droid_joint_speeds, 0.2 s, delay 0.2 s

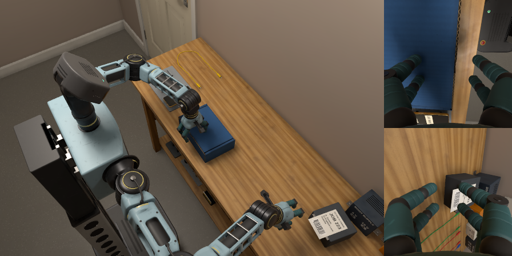R joints 76 96 -89 106 -110 39 -154, 510 -504 135, 65 -7 -76, 75 -8 65, 30, tips 18 -23 131, 19 23 131, -19 23 131, -19 -23 131. L joints 71 20 -82 99 -110 94 -103, 427 8 83, 5 0 -100, -100 2 -5, 74, tips 19 43 131, 19 -46 131, -19 -47 131, -19 43 131. Torso joints 701. Base. Camera 26 -693 1252, 28 50 -82, 85 -53 -3

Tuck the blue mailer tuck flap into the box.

[-0.10, -0.24, -0.15, -0.33, -0.65, -0.26, 0.75, 0.73, 0.000, 0.000, 0.000, 0.000, 0.000, 0.000, 0.000, 0.000, 0.000, 0.000, 0.000, 0.000, 0.00, 0.02, 0.00, 0.06, 0.01, 0.01, 0.03, 0.32, 0.000, 0.000, 0.000, 0.000, 0.016, 0.007, 0.000, 0.006, 0.003, 0.000, 0.000, 0.000, 0.000, 0.000, 0.000, 0.00]
